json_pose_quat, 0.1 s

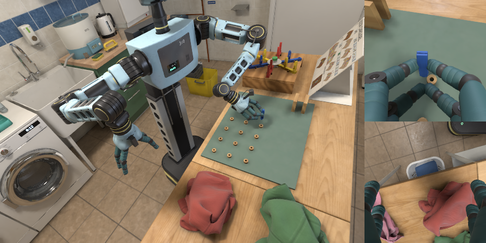R 361 -442 257, 0 0 -100, 0 100 0, 112, tips 19 -66 131, 19 66 131, -19 66 131, -19 -66 131. L 483 121 78, 68 36 -64, 47 -88 -1, 6, tips 18 8 130, 19 -14 131, -19 -6 130, -19 5 130. Base. Camera 840 -543 776, -62 40 -68, 68 71 -19
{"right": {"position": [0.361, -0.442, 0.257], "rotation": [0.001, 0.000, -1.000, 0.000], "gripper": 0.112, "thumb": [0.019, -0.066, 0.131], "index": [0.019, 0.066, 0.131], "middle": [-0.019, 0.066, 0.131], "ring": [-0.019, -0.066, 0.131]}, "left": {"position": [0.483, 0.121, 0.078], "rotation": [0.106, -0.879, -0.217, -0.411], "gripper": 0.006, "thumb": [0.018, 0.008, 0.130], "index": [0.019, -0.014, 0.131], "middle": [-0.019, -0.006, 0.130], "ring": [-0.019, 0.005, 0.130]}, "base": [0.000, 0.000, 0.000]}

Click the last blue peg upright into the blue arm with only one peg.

{"left": {"position": [0.480, 0.121, 0.068], "rotation": [0.132, -0.870, -0.199, -0.431], "gripper": 0.000, "thumb": [0.019, -0.002, 0.126], "index": [0.019, 0.004, 0.123], "middle": [-0.019, 0.008, 0.123], "ring": [-0.019, -0.009, 0.123]}}
